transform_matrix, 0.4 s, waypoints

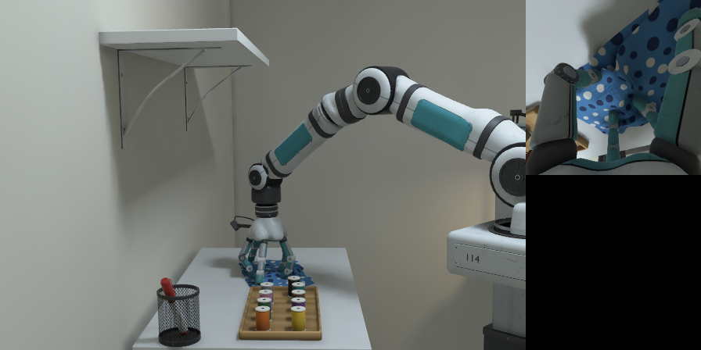R 109 -666 965, -1 1 -100, -82 57 2, 68, tips 0 -40 146, 109 -35 132, 25 34 146, -25 35 146, -110 -36 132. Camera 1167 538 1410, -65 -75 -12, -75 66 -2
matrix: -0.569 -0.822 -0.014 0.109 -0.822 0.569 0.008 -0.666 0.001 0.016 -1.000 0.965; gripper: 0.068; thumb: 0.000 -0.040 0.146; index: 0.109 -0.035 0.132; middle: 0.025 0.034 0.146; ring: -0.025 0.035 0.146; little: -0.110 -0.036 0.132

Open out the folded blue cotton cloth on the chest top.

matrix: -0.698 -0.716 -0.012 0.133 -0.716 0.698 0.011 -0.677 0.001 0.016 -1.000 0.963; thumb: 0.000 -0.041 0.146; index: 0.109 -0.036 0.132; little: -0.111 -0.036 0.131
